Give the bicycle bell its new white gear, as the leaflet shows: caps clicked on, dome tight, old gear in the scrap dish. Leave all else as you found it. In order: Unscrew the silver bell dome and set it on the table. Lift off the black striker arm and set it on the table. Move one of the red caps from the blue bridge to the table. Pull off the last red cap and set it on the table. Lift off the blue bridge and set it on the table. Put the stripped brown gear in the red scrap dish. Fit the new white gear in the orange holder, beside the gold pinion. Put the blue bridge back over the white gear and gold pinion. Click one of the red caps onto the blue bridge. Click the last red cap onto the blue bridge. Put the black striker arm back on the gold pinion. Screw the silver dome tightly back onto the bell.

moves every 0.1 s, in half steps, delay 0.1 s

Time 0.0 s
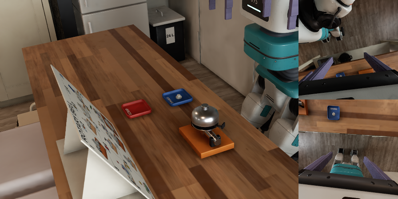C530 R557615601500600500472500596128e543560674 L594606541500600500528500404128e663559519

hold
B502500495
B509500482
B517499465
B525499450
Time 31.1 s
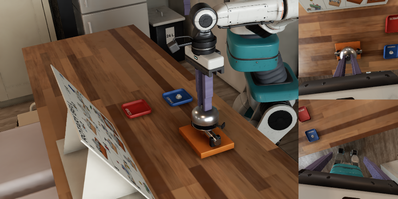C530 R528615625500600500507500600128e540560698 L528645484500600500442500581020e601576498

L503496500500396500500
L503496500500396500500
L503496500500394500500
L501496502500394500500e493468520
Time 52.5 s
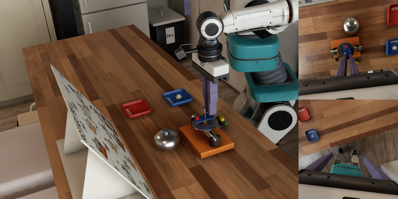C530 R528615625500600500507500600128e540560698 L533650488500600500463500593011e607580498

L535506496
L549542495
L556568495
L554580494
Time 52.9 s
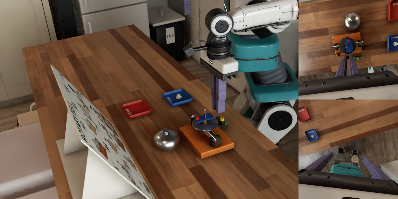C530 R528615625500600500507500600128e540560698 L541654487500600500463500593011e616579501

L539582495
L523572497e510514497
L512552499
L503532500
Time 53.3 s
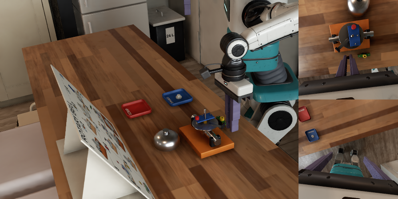C530 R528615625500600500507500600128e540560698 L549670486500600500463500593011e619582502

L500516500
L500508500
hold
L500502500
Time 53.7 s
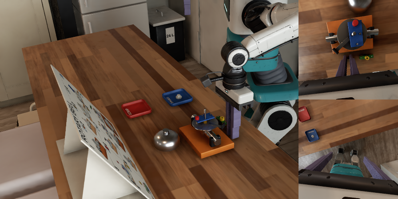C530 R528615625500600500507500600128e540560698 L549674486500600500463500593011e618582501

hold
hold
L500500500500500500513
hold
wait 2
